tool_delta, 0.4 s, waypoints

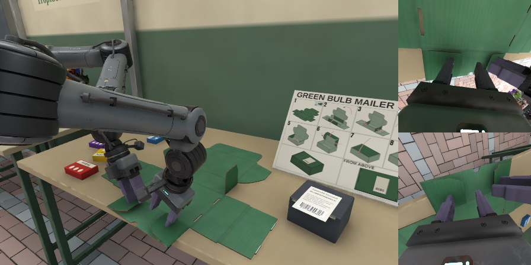R -106 423 510, -35 90 26, -72 -44 55, 50. L -190 422 575, 34 91 -25, 72 -42 -55, 50. Base. Camera 458, -1 37 93, 100 3 0

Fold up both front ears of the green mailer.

R500500497502500500501 L500499495502500500499 B500500500
